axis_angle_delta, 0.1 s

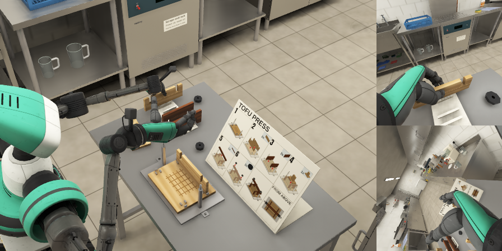R 444 -255 546, 74 67 -4, 64 -72 -26, 96, tips 15 -12 123, 21 106 124, 4 106 125, -13 107 122, -28 104 102. L 725 278 87, 46 1 -89, 0 -100 -1, 6, tips 15 -37 124, 23 -58 125, 6 -58 125, -10 -40 61, -21 -40 56. Base. Camera -52 -1056 1409, 40 59 -70, 83 -56 1

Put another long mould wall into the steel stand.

right position: 0.0 0.0 0.0
left position: -1.1 -0.9 3.2; rotation: 0.09 -0.10 -0.99 2.4; gripper: 0.0; thumb: 0.3 -2.5 -1.1; index: -0.2 1.3 -0.5; middle: -0.1 1.2 -0.5; ring: 0.0 0.0 -0.2; little: 0.0 0.0 -0.2
base: 0.0 0.0 0.0
